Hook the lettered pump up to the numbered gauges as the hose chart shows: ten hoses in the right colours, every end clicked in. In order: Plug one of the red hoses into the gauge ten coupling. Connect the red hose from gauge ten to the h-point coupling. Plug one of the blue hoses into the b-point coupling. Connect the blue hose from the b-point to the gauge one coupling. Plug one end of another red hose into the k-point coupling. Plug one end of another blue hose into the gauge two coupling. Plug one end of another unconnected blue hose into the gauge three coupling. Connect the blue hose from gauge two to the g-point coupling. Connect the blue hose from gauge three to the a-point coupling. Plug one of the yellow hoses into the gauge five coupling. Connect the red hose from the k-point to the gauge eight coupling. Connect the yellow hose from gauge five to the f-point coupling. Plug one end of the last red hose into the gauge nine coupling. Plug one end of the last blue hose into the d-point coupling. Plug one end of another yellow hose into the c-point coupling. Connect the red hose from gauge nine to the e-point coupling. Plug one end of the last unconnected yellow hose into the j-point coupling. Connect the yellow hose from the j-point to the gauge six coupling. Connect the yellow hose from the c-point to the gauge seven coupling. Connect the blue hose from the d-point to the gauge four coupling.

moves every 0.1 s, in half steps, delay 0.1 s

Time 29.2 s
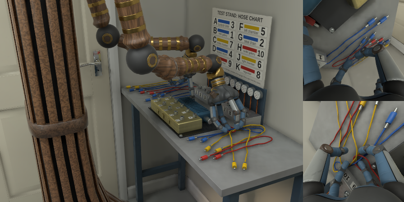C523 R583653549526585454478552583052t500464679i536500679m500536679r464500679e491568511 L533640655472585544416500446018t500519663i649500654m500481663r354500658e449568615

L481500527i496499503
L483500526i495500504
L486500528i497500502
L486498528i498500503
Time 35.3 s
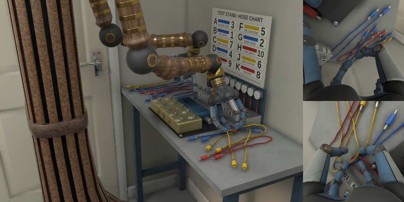C523 R583653549526585454478551583053t500464679i536500679m500536679r464500679e491568511 L539635655475585547412500452018t500519663i646500658m500481663r354500658e452567616

Rm501503501
hold
hold
L501504492495502495500
L504508483488502489500
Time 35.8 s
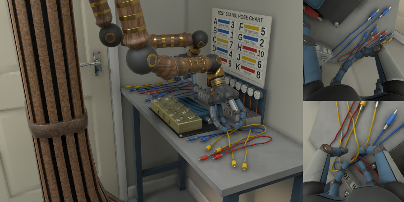C523 R583653549526585454478552583053t500464679i536500679m500536679r464500679e491568511 L539635655476585546412500452018t500519663i646500658m500481663r354500658e453567616

L505512475484504486500
Rm500503501 L508516471480506483500
L510518468477506481500
L510518468477504479500
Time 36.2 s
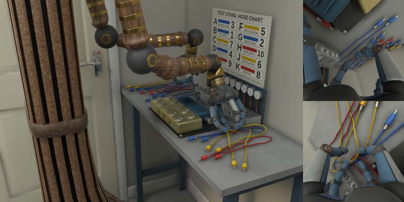C523 R583653549526585454478552583053t500464679i536500679m500536679r464500679e491568511 L541639649487593534411504455018t500519663i646500658m500481663r354500658e447568615

L510520468475504477500
L510520468475506477500
L510518468477506479500
L510516470479504481500
